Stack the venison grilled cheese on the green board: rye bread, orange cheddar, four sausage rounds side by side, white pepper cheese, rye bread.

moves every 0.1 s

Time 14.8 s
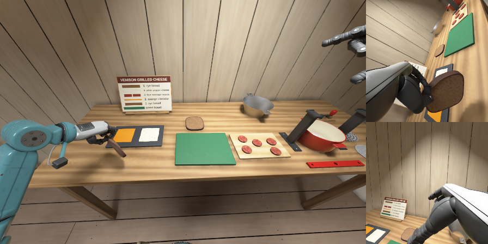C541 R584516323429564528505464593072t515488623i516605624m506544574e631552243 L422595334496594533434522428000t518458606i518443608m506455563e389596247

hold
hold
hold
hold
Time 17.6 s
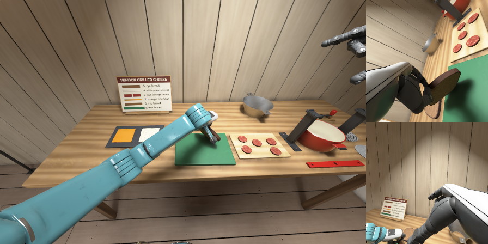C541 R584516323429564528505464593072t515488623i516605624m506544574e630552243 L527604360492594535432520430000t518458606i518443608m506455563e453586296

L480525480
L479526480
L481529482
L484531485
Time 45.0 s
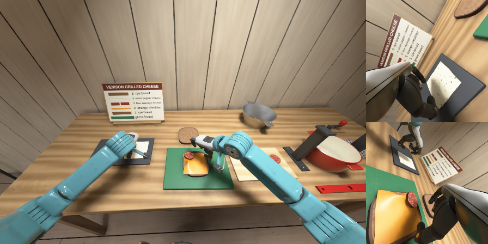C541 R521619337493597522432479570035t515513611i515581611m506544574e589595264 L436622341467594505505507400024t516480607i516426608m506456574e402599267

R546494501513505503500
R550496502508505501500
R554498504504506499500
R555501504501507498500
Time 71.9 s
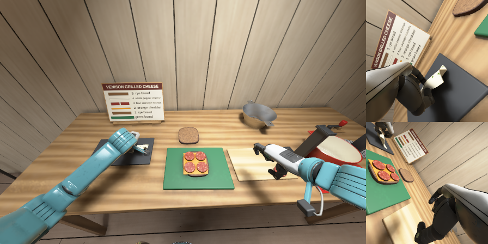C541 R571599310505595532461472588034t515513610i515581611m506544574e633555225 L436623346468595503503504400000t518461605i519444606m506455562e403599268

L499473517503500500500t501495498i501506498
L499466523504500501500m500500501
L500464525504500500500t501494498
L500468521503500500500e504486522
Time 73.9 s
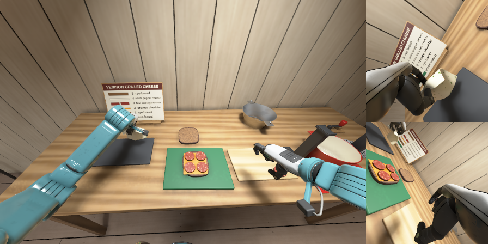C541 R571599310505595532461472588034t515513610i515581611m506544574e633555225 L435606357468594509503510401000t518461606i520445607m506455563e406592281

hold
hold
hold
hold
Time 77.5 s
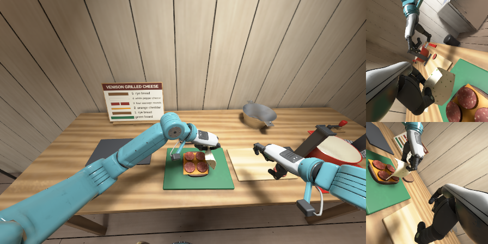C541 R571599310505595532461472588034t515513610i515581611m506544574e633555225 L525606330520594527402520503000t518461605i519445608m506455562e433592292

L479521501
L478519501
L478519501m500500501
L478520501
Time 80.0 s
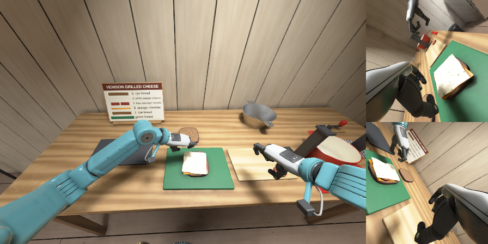C541 R571599310505595532461472588034t515513610i515581611m506544574e633555225 L500614338515594531403520486019t517477606i517429608m506457574e413594283

L496502525500482500500
L497503523500482501500
L497504523501482501500
L497505524501482501500
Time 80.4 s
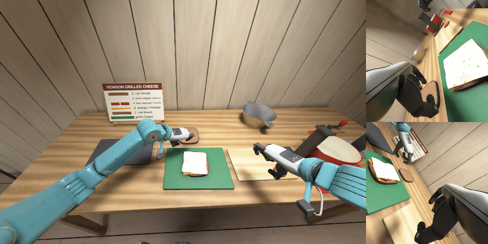C541 R571599310505595532461472588034t515513610i515581611m506544574e633555225 L498616349506594533410520461019t517477606i517429608m506457574e417596284

L496506523501482500500
L496507524501482500500
L497509525500482501500
L497510526500482501500
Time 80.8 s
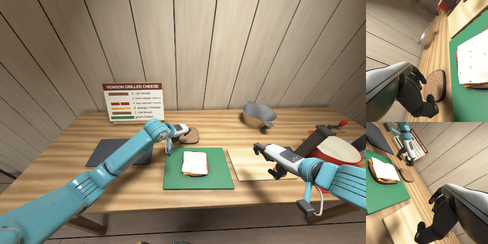C541 R571599310505595532461472588034t515513610i515581611m506544574e633555225 L496619359497594533423519439019t517477606i517429608m506457574e425598284

L497509524501483501500
L497508521501486501500
L498505513501491500500
hold
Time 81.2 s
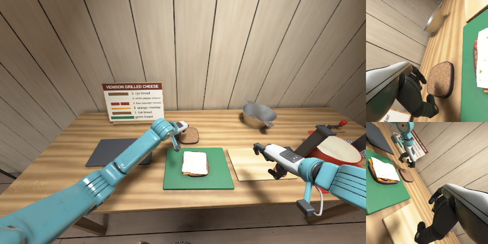C541 R571599310505595532461472588034t515513610i515581611m506544574e633555225 L495622366491594533435519427019t517477606i517429608m506457574e432598285

hold
hold
L502509502
L503518504500501500500
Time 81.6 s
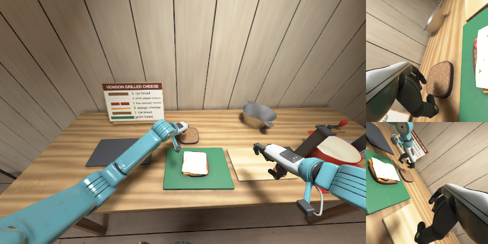C541 R571599311505595532461472588034t515513610i515581611m506544574e633555225 L495623366491594533435519427019t517477606i517429608m506457574e432599285

L504523504
L503523504500501500500
L503521503
L502517502500501500500
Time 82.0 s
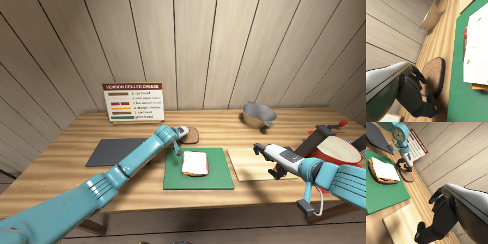C541 R571599310505595532461472588034t515513610i515581611m506544574e633555225 L497633368491594533434519428019t517477606i517429608m506457574e434600284

L501514501
L500512500
L500508499
hold
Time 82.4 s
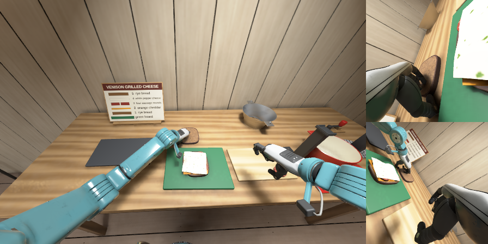C541 R571599311505595532461472588034t515513610i515581611m506544574e633555225 L497637368491594533433519428019t516477606i517429608m506457574e435600283

hold
Lt502498501i500503500
Lt502496501i500505500
hold
Li501505500
Lt501497500i500505500
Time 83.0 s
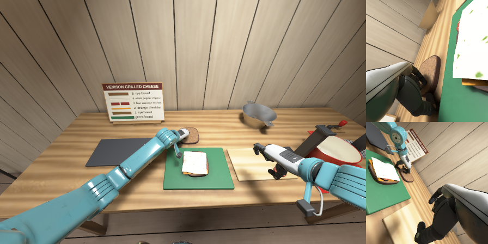C541 R571599311505595532461472588034t515513610i515581611m506544574e633555225 L497637368491594533433519428013t516474606i517434608m506457574e435600283

Li501505500
Lt501497501i501505500
Lt501497501i501506500
Lt501497501
Lt501496500i500506499
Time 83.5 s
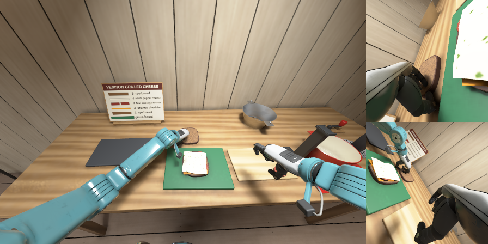C541 R571599311505595532461472588034t515513610i515581611m506544574e633555225 L497637368491594533433519428008t517471607i518439609m506457574e435600283

Lt501496500i501506499
Lt501496500i501506499
L499503500t501496500i500501499
Lt501496500
Lt501496500
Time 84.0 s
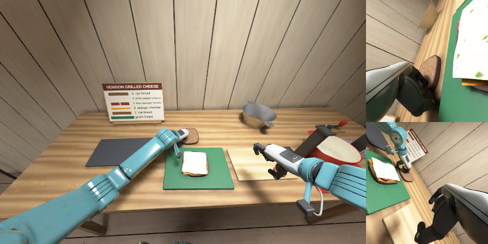C541 R571599311505595532461472588034t515513610i515581611m506544574e633555225 L497637368492594533433519428002t517466607i518441608m506457574e435600283

hold
Lt500496500
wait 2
Li500501500
Lt501497500
hold
Lt501496500
hold
Lt500496499
Lt500496499
hold
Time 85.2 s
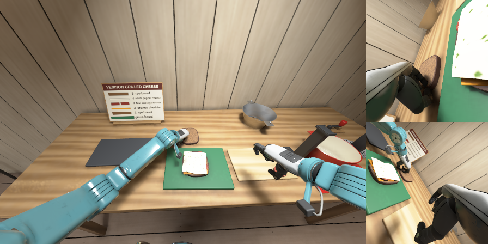C541 R571599311505595532461472588034t515513610i515581611m506544574e633555225 L497637368492594533433520428000t517459606i518441608m506457574e435600283

Lt501499498i501503498
Lt501495496i501507496m500500497
Lt502491494i502511495
L500500500i502510495m500500497
L501493501m500500497
L502485502m500500497
L503480503m500500497
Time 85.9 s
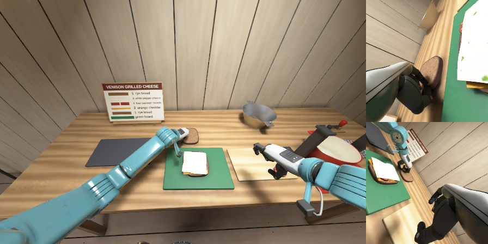C541 R571599310505595532461472588034t515513610i515581611m506544574e633555225 L497634368491594533433519428000t518459605i519443607m506456570e435600284

L503478504m500500497
L504477505m500500497
L505475505m500500497e499489513
L508466508501500499500m500500497e499482519
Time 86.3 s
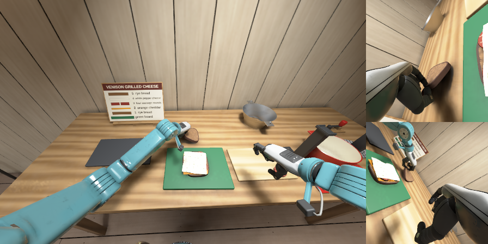C541 R571599310505595532461472588034t515513610i515581611m506544574e633555225 L499625370491594533433519428000t518458605i519443607m506456566e435596288

L510456512e504478522
L513449514501500499500m500499498
L513448514501500499500
L511454512501500499500m500499499
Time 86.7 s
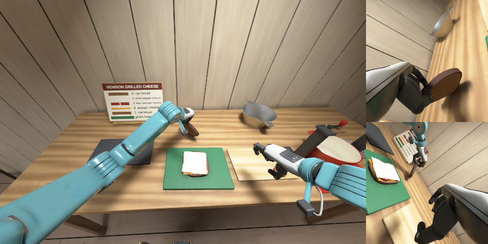C541 R571599310505595532461472588034t515513610i515581611m506544574e633555225 L504605376493593535433521428000t518458605i519443607m506456563e439587297

L509463509
L505479505
hold
L500500500
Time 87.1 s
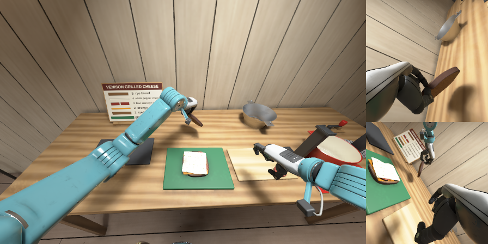C541 R571599310505595532461472588034t515513610i515581611m506544574e633555225 L506595378493593535434522429000t518458605i519443607m506455563e442582301

hold
hold
hold
hold
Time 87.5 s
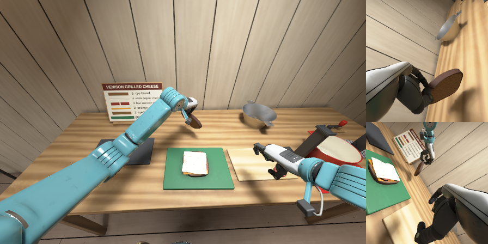C541 R571599310505595532461472588034t515513610i515581611m506544574e633555225 L506595378493593535434522429000t518458605i519443607m506455563e442582301

hold
hold
hold
hold
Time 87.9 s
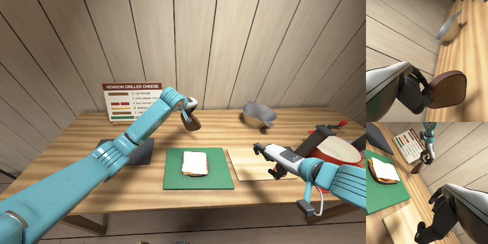C541 R571599310505595532461472588034t515513610i515581611m506544574e633555225 L506595378493593535434522429000t518458605i519443607m506455563e442582301

hold
hold
hold
hold
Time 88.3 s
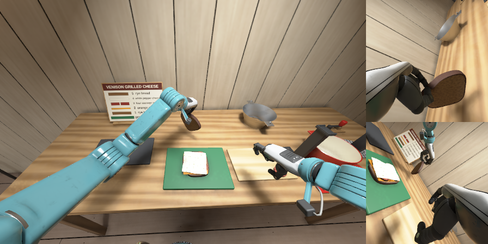C541 R571599310505595532461472588034t515513610i515581611m506544574e633555225 L506595378493593535434522429000t518458605i519443607m506455563e442582301

hold
hold
hold
hold
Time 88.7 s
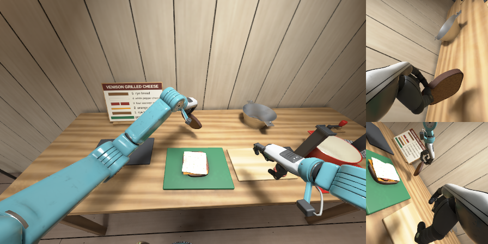C541 R571599310505595532461472588034t515513610i515581611m506544574e633555225 L506595378493593535434522429000t518458605i519443607m506455563e442582301

hold
hold
hold
L500499498
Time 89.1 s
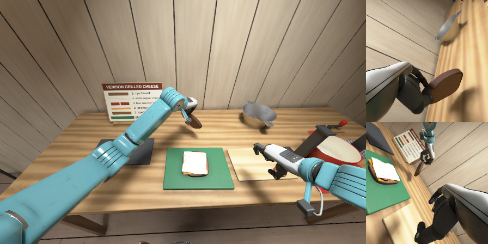C541 R571599310505595532461472588034t515513610i515581611m506544574e633555225 L506595378493593535434522429000t518458605i519443607m506455563e442582301

L503495486e491499501
L507491471e488501500
L511489457e493506496
L513490449499501500500e494506495
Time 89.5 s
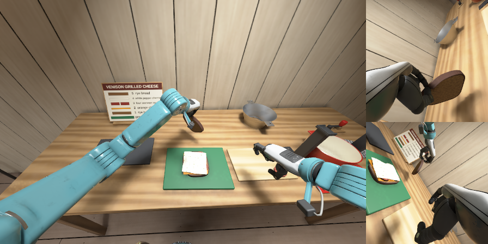C541 R571599310505595532461472588034t515513610i515581611m506544574e633555225 L508593370493593536434522429000t518458605i519443607m506455563e439583300

L513493446498501500500e495503497
L513497446498501500500e499506496
L513502447
L512507450498501500500
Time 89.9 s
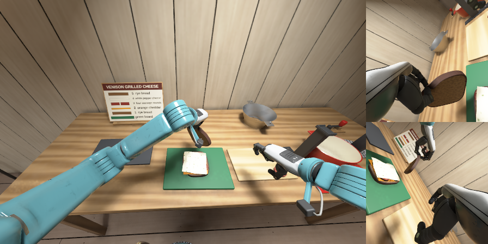C541 R571599310505595532461472588034t515513610i515581611m506544574e633555225 L514591345494594535433522429000t518458605i519443607m506455563e439586298

L508516463
L501525477
L491527482
L484523480e482519480
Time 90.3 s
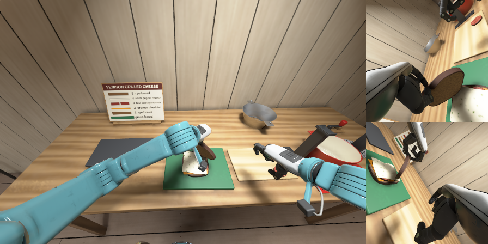C541 R571599310505595532461472588034t515513610i515581611m506544574e633555225 L515599333494594533432521429000t518458605i519443607m506455563e437593292

L481523479
L481525481
L483528484
L486530485
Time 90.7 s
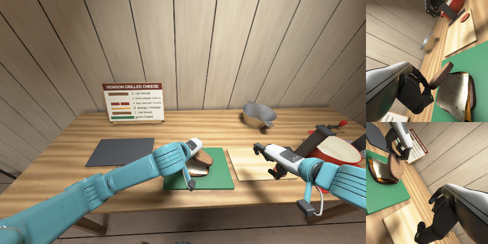C541 R571599310505595532461472588034t515513610i515581611m506544574e633555225 L507610325494594533432521429000t518458605i519443607m506455563e428599283

L489531488
L492530491
L494528494
L496525496
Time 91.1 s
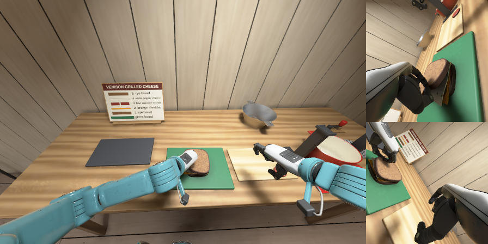C541 R571599310505595532461472588034t515513610i515581611m506544574e633555225 L504621321494594533432521429000t518458605i519443607m506455563e421603275

L498516498t501497497i501504497m500500502
L499506499t500507500i499496500m500500506
Lt499513502i498491501m500503509
Lt500514503i498490501m500501508
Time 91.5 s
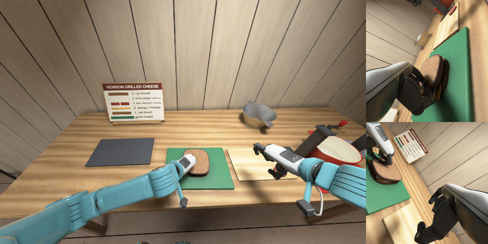C541 R571599310505595532461472588034t515513610i515581611m506544574e633555225 L503626320494594533432521429000t518462605i519442607m506456567e419604273

Li499491501m500500506
Lt500504499i499494500
Lt500501499i499496500
hold
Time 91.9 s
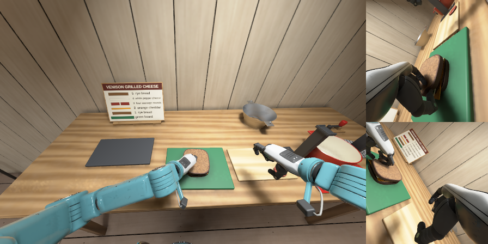C541 R571599310505595532461472588034t515513610i515581611m506544574e633555225 L503626320494594533432521429015t518473606i517431607m506456574e419604273

hold
Li500500501
Li500501501
Li500502501
Li500502500
Lt500499500i500502500
L500499499
L496495495
